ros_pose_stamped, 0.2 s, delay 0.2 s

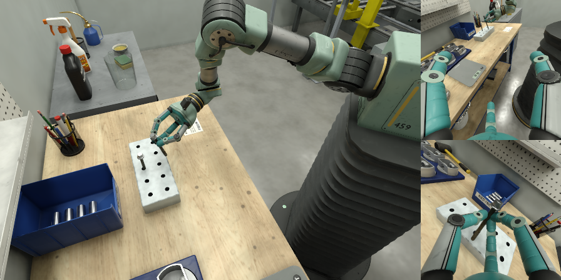R 346 -655 147, 92 -29 -26, -31 -95 -5, 4, tips 0 -15 146, 5 5 145, -7 5 144. L 475 61 234, -19 -92 -35, -94 7 34, 142, tips 0 82 147, 71 -41 147, -71 -41 147. Camera 725 -307 672, -62 -29 -73, -42 91 0
right_pose: {position: {x: 0.3458, y: -0.6555, z: 0.1474}, orientation: {x: 0.782, y: -0.141, z: 0.603, w: 0.075}}
right_gripper: {position: 0.0039}
right_thumb: {thumb_x: 0.0000, thumb_y: -0.0150, thumb_z: 0.1463}
right_index: {index_x: 0.0048, index_y: 0.0046, index_z: 0.1453}
right_middle: {middle_x: -0.0066, middle_y: 0.0047, middle_z: 0.1441}
left_pose: {position: {x: 0.4754, y: 0.0607, z: 0.2343}, orientation: {x: 0.627, y: -0.531, z: 0.270, w: 0.502}}
left_gripper: {position: 0.1421}
left_thumb: {thumb_x: 0.0000, thumb_y: 0.0820, thumb_z: 0.1466}
left_index: {index_x: 0.0711, index_y: -0.0410, index_z: 0.1465}
left_middle: {middle_x: -0.0711, middle_y: -0.0410, middle_z: 0.1465}

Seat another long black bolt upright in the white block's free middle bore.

right_pose: {position: {x: 0.3553, y: -0.6598, z: 0.1490}, orientation: {x: 0.720, y: -0.089, z: 0.683, w: 0.086}}
right_gripper: {position: 0.0000}
right_thumb: {thumb_x: 0.0000, thumb_y: -0.0021, thumb_z: 0.1396}
right_index: {index_x: -0.0079, index_y: -0.0052, index_z: 0.1354}
right_middle: {middle_x: 0.0035, middle_y: -0.0023, middle_z: 0.1370}
